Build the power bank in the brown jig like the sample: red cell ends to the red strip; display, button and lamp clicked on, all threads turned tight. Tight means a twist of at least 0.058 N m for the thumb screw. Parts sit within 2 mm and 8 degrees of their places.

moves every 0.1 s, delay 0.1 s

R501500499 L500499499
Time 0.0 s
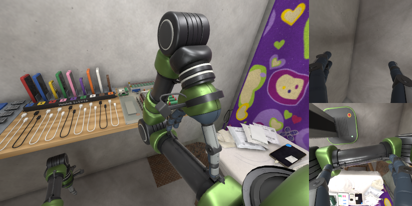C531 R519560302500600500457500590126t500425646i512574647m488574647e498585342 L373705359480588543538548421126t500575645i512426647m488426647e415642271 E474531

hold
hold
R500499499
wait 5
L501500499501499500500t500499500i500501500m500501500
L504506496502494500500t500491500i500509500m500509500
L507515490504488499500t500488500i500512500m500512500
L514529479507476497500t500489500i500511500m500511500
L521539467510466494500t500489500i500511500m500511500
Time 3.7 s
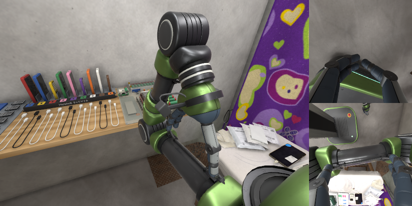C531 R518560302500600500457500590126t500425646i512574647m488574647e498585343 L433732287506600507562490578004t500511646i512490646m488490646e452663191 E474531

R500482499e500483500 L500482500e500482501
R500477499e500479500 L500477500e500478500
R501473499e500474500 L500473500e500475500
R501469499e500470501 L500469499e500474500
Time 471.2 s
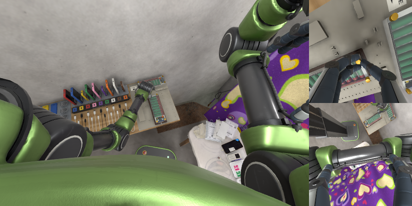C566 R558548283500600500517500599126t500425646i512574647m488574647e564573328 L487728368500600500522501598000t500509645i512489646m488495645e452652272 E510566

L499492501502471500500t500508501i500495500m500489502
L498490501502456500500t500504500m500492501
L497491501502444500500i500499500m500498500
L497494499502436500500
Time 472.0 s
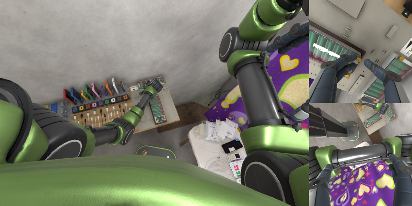C566 R558548284500600500517500599126t500425646i512574647m488574647e564573328 L486725367499600501420499561016t500517645i512484646m488484647e461648284 E510566

L499499495499430501500
L499498495499430501500
L500499496499430500500
L500499496499430500500
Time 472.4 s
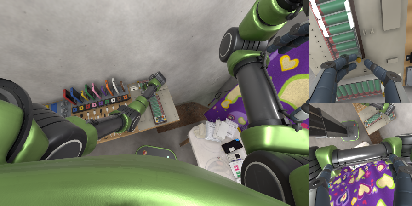C566 R558548283500600500517500599126t500425646i512574647m488574647e564573328 L486726366499600500401499483015t500517645i512484646m488484646e467641298 E510566

L501499496499430500500
L501499496499430500500
L501498497500430500500
L502498498500430500500
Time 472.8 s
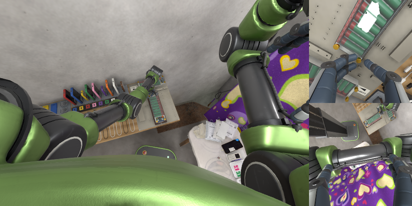C566 R558548283500600500517500599126t500425646i512574647m488574647e564573328 L487726365499600499454499411015t500517645i512484646m488484646e466635307 E510566

L502498498500430500500
L502498498499429499500
L502499498500429499500
L502499499500430499500
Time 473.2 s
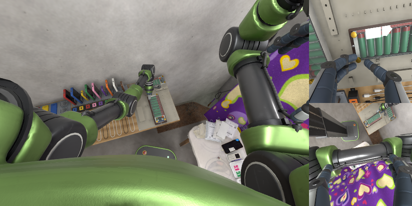C566 R558548283500600500517500599126t500425646i512574647m488574647e564573328 L487725365500600499525499403015t500517645i512484646m488484646e459638304 E510566

L502499500500430499500
L501498501500430499500
L501499501500430499500
L501499501500430499500
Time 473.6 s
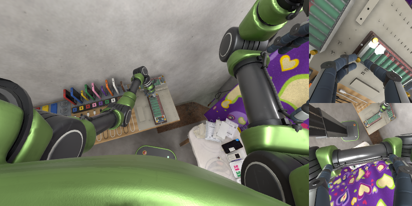C566 R558548283500600500517500599126t500425646i512574647m488574647e564573328 L488725366501600499588499452015t500517645i512484646m488484646e453646291 E510566

L501499502501430499500
L501498502501430499500
L500500502501431499500
L499502501501434500500
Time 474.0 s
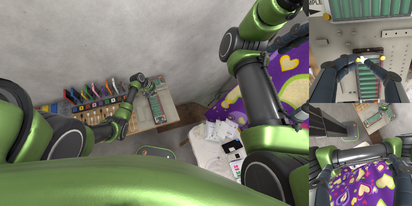C566 R558548283500600500517500599126t500425646i512574647m488574647e564573328 L488725367501600500595499532015t500517645i512484646m488484646e451651278 E510566

L498505501501442501500
L498506500500453501500
L499505499500468501500
hold
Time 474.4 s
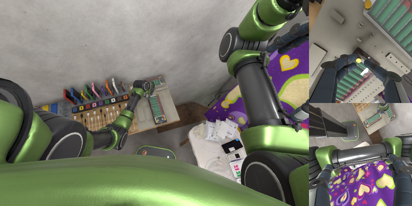C566 R558548284500600500517500599126t500425646i512574647m488574647e564573329 L487727367500600500552500585015t500517645i512484646m488484646e451652272 E510566

hold
L500500498500498500500
hold
hold
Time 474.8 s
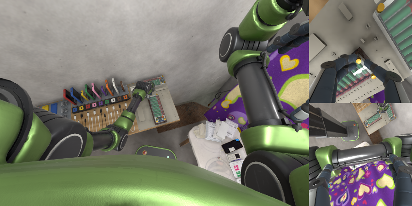C566 R558548283500600500517500599126t500425646i512574647m488574647e564573328 L488728367500600500547500588015t500517645i512484646m488484646e451652272 E510566

hold
L498500499t500497500i500504500m500504500
L498501499t500496500m500505500
L498502500t500496500i500505500m500505500
L500501500500501500500t500496500i500505500m500505500
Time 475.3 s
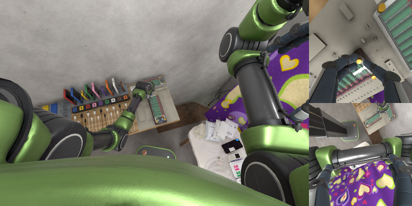C566 R558548283500600500517500599126t500425646i512574647m488574647e564573328 L487728367500600500547500588008t500513645i512488646m488488647e451652272 E510566

L501500500501504500500t500496500i500505500m500505500
L501499500501508500500t500496500i500502500m500505500
L502499500501516499500t500501500i500500499m500506499
L502499500501526499500t500498499i500504499m500503499
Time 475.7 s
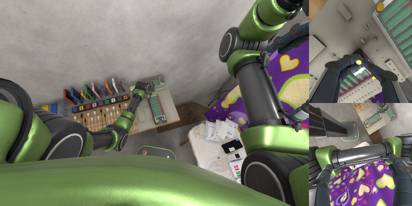C566 R558548284500600500517500599126t500425646i512574647m488574647e564573329 L488728367500600500552500585003t500510646i512489647m488491647e451652273 E510566

L502499500501538499500t500495497i500507497m500504497
L503498499501548499500t500492496i500509497m500506497
L502498499501556499500
L502498497501561499500t500494498
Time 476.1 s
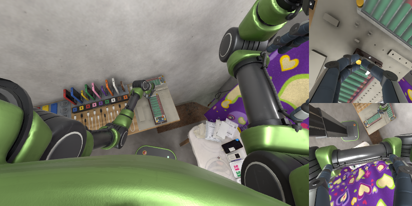C566 R558548284500600500517500599126t500425646i512574647m488574647e564573329 L488728367500600501584499555001t500509644i512489647m488493646e451651277 E510566

L501498497500563499500t500494498
L501498496500564499500
L500498496499564500500
L500498496499564500500
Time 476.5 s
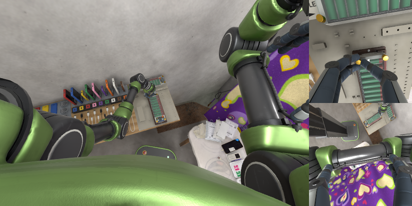C566 R558548283500600500517500599126t500425646i512574647m488574647e564573328 L488728366501600501599499485000t500509644i512490647m488494646e453647289 E510566

L499498496499564500500
L499498496499564500500
L498498496499564500500
L498498497499564501500
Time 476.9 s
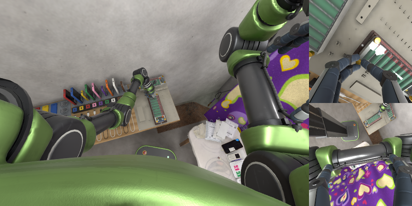C566 R558548283500600500517500599126t500425646i512574647m488574647e564573328 L488728365501600500562499422000t500509644i512490647m488494646e457640302 E510566

L497498497499564501500
L497498498499564501500
L497498498499564501500
L497498498499564501500
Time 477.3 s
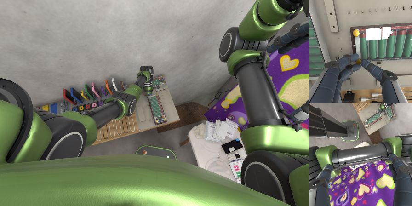C566 R558548283500600500517500599126t500425646i512574647m488574647e564573328 L486728365501600500493500400002t500509645i512486648m488495645e464634309 E510566

L498499498499565501500
L500499497499563501500t500493497
L501499494499552501500
L502499491498535501500i500517494
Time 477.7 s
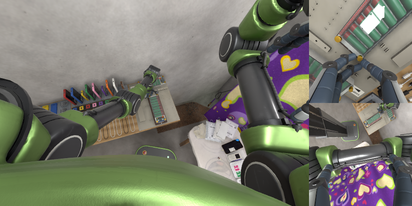C567 R558548283500600500517500599126t500425646i512574647m488574647e565573327 L485728367500600501429500429000t500507644i512481650m488497644e468635305 E510566

L501498495500491500500
hold
Lt500497499
hold
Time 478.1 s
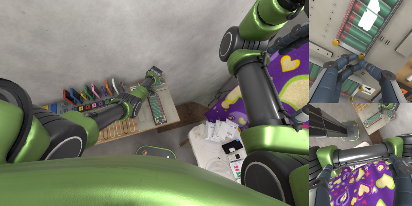C567 R558548282500600500517500599126t500425646i512574647m488574647e564572327 L485728367500600502429501429000t500505643i512485649m488497645e467635306 E510566

hold
L501496495m500502499
L501493496t500497499i500511496
L500491496
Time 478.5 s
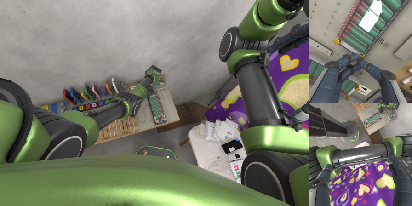C566 R558548283500600500517500599126t500425646i512574647m488574647e564573328 L485727368500600501430501428000t500505643i512488648m488496645e467635306 E510566

L500490496t500496498
L499493498m500503499
Lt500498499i500503499m500502500
L499498500t500497499i500503499
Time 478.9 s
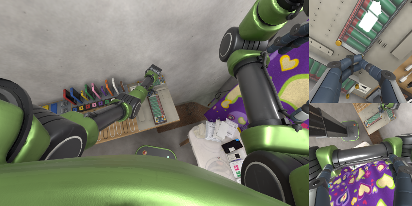C566 R558548283500600500517500599126t500425646i512574647m488574647e564573329 L485724367500600501430500428000t500505643i512496645m488496645e466636305 E510566

Lm500503499
Lt500496499i500504499m500504499
Lt500496498
Lt500495498
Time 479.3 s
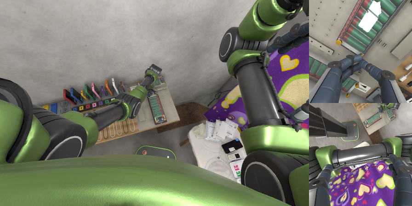C566 R558548283500600500517500599126t500425646i512574647m488574647e564573328 L485724367500600501430500428000t500505644i512496646m488497645e466636305 E510566

L499499498t500500501i500499500m500500501
L498498498i500499500m500499500
Li500501500m500501500
L498499499t500499499
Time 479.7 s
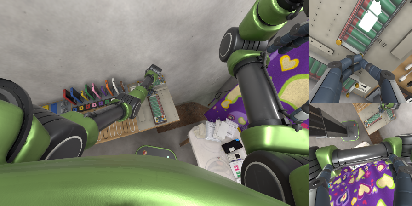C566 R558548283500600500517500599126t500425646i512574647m488574647e564573328 L485724367500600501430500428000t500505645i512495646m488496646e466636305 E510566

hold
hold
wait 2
L500498499500498500500t500501500i500498500m500498500
L499499498500489500500t500507501i500493500m500492500
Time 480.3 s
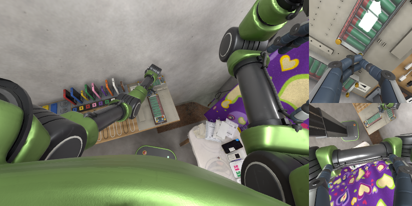C566 R558548283500600500517500599126t500425646i512574647m488574647e564573328 L485724367500600501431500427000t500506644i512495646m488496646e466636305 E510566

L499499496499477500500t500510501i500490500m500489500
L499500494499462500500t500509501i500491501m500490501
L500500493499450500500
L501501493499441500500
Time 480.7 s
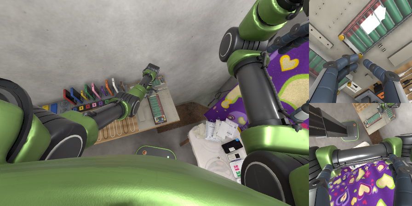C566 R558548283500600500517500599126t500425646i512574647m488574647e564573328 L485724366499600500470500405014t500516646i512485647m488485647e464635307 E510566

L502501493499437500500m500499500
L503501494499434500500i500499500
L504501495499433500500
L504500496500433499500
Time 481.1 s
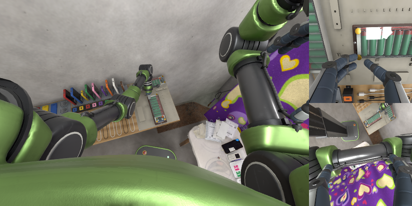C566 R558548283500600500517500599126t500425646i512574647m488574647e564573328 L486725365499600499535499406015t500517646i512485647m488485647e458639303 E510566

L505499497500433499500
L505499499500433499500
L504499500500433499500
L503499502501433499500
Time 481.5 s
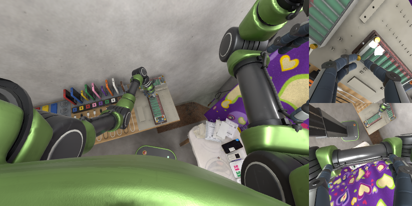C566 R558548283500600500517500599126t500425646i512574647m488574647e564573328 L488725365500600499591499459015t500517646i512484647m488485647e453646291 E510566

L503499503501434499500
L502499503501434499500
L501499504501434499500
L500501503501436499500
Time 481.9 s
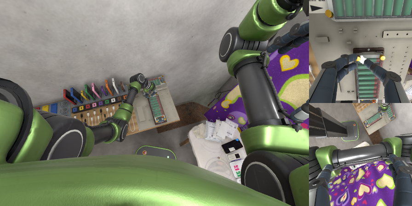C566 R558548283500600500517500599126t500425646i512574647m488574647e564573328 L488725366501600499594499535015t500517646i512484647m488485647e451651278 E510566

L499503502501440500500
L498505501501450501500
L498506500500462501500
L498504500500477501500
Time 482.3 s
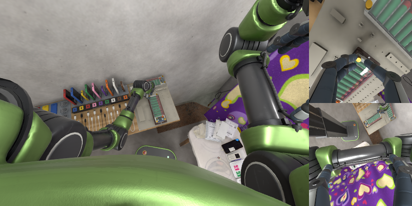C566 R558548284500600500517500599126t500425646i512574647m488574647e564573329 L488727367500600500556500583015t500517646i512484647m488485647e451652272 E510566

hold
L499500498500496500500
L500500498
hold
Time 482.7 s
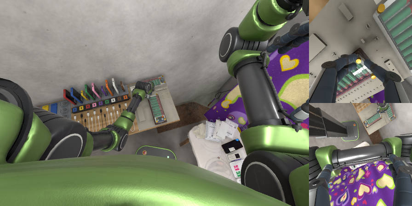C566 R558548283500600500517500599126t500425646i512574647m488574647e564573328 L487728367500600500547500588015t500517646i512484647m488485647e451652272 E510566

hold
L499500499500500501500t500495500i500506500m500505500
L499502499
Lt500495500i500506500m500505500
L501501500500501500500t500495500m500505500
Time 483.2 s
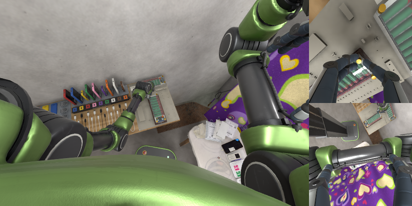C566 R558548283500600500517500599126t500425646i512574647m488574647e564573329 L487728367499600500547500588006t500512646i512489647m488489647e451652272 E510566

L501499500500504500500t500495500i500500499m500505500
L502499500501508500500t500500499m500506500
L502499500501517499500t500497498i500505498m500502499
L502499500501526499500t500494497i500509498m500503498
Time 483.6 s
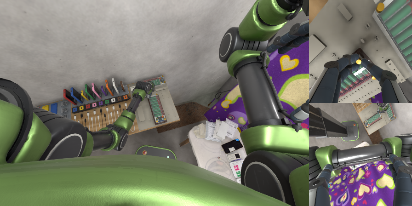C566 R558548284500600500517500599126t500425646i512574647m488574647e564573329 L488728367499600500552500585003t500511646i512488647m488492647e451652273 E510566

L502499499501538499500t500493498
L502498499501548499500i500508497
L502498498501556499500i500509497m500503499
L501499497501561499500i500509496m500504498
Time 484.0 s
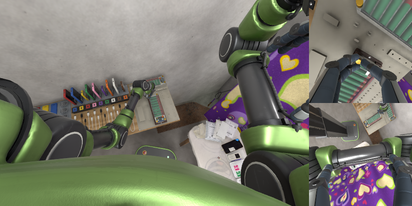C566 R558548284500600500517500599126t500425646i512574647m488574647e564573329 L488728367500600501588500547001t500508645i512489647m488493646e451651277 E510566

L501498496500563499500t500494497i500510496
L500498496500563499500t500493497m500505498
L500498496499563500500m500504498
L499498496499564500500i500511496
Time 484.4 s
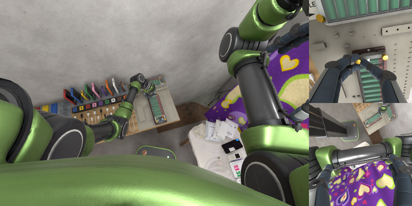C566 R558548283500600500517500599126t500425646i512574647m488574647e564573328 L488728366501600501597499476000t500508645i512489647m488494646e453647288 E510566

L499498496499564500500
L498499496500564500500
L498499496500564500500
L498498497500561501500
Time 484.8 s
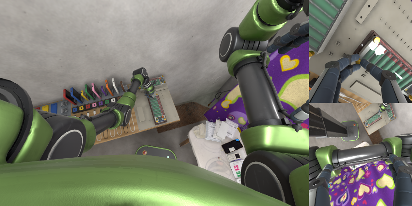C566 R558548283500600500517500599126t500425646i512574647m488574647e564573328 L488728365502600500555499416000t500508645i512489647m488494645e457640301 E510566

L498498497499550501500
L499498498499537501500
L499499498499527501500
L499499498500523501500
